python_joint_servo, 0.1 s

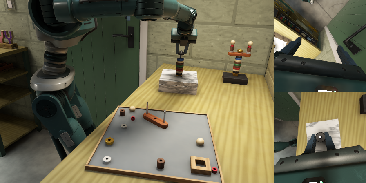R joints 96 26 -103 80 -67 51 -31, 558 -11 188, 13 54 -83, 97 -23 0, 28. L joints -5 111 21 122 115 -91 37, 330 350 305, 0 0 -100, 0 100 0, 110. Torso joints 459. Base. Camera 220 -1041 436, 11 91 -40, 99 -12 1
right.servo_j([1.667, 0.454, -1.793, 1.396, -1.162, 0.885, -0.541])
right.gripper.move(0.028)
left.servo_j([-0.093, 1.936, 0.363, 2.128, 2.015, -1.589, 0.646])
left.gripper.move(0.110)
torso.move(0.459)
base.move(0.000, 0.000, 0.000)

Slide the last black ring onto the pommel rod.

right.servo_j([1.655, 0.435, -1.811, 1.382, -1.180, 0.880, -0.534])
right.gripper.move(0.000)
